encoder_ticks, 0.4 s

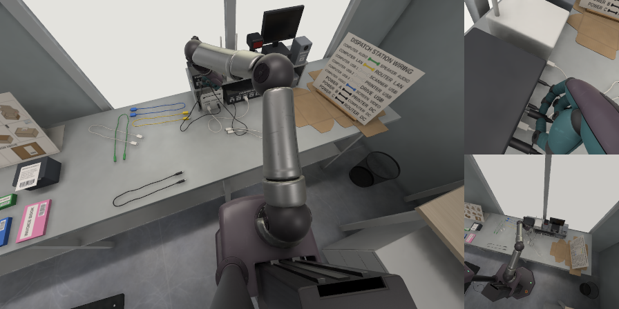R joints -2 57 40 57 121 -72 -53, 716 179 187, 22 35 -91, 23 -93 -30, 0, tips 17 36 106, 20 56 108, 7 45 63, -10 43 56, -22 42 51. Torso joints 684. Base. Head -6 61. Camera 8 147 752, 48 -5 -87, -11 -99 0
2027,2696,2506,2698,3422,1230,1447,0,17,36,106,20,56,108,7,45,63,-10,43,56,-22,42,51,684,0,0,2048,1976,2740

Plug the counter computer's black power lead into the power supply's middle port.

2013,2717,2505,2655,3420,1219,1431,0,21,55,94,23,36,93,7,45,62,-10,42,56,-22,41,51,685,0,0,2048,1976,2740
